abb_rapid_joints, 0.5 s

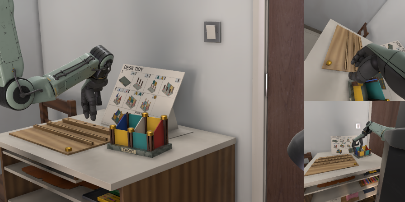R joints -38 0 108 34 -93 -63, 322 341 142, 1 -1 -100, -30 95 -1, 29, tips 19 32 148, 30 80 150, 9 81 150, -13 48 80. Torso joints 811. Base. Camera 451 -1491 581, 6 98 -21, 100 -6 -4
MoveAbsJ [-37.9,0.3,108.5,34.0,-93.4,-63.0], vmax, fine, tool0;
g_MoveTo 29.3;
Set_thumb [19.0,32.3,148.3];
Set_index [30.2,80.3,150.0];
Set_middle [8.5,81.0,149.5];
Set_ring [-13.4,48.4,79.8];
Set_torso [811.0];
Set_base [0.0,0.0,0.0];

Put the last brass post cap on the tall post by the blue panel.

MoveAbsJ [-45.2,-6.9,105.3,35.4,-87.9,-72.9], vmax, fine, tool0;
g_MoveTo 29.5;
Set_thumb [19.1,31.9,148.1];
Set_index [30.2,80.3,149.9];
Set_ring [-13.4,48.3,79.9];
Set_base [-0.2,0.0,0.0];
